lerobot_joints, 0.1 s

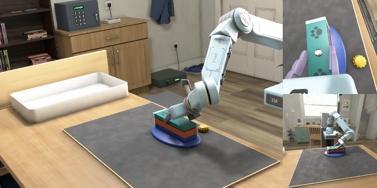R joints 9 63 30 73 136 -103 169, 683 -73 887, -3 -77 -63, -100 3 0, 55. Torso joints 517. Camera 1510 968 1437, -51 -80 -33, -82 56 -8
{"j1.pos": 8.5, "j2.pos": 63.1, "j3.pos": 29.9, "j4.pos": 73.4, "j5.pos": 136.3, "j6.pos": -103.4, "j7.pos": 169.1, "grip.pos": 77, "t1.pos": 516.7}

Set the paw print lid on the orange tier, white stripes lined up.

{"j1.pos": 8.5, "j2.pos": 63.3, "j3.pos": 29.7, "j4.pos": 73.4, "j5.pos": 136.1, "j6.pos": -103.1, "j7.pos": 169.2, "grip.pos": 63, "t1.pos": 516.8}
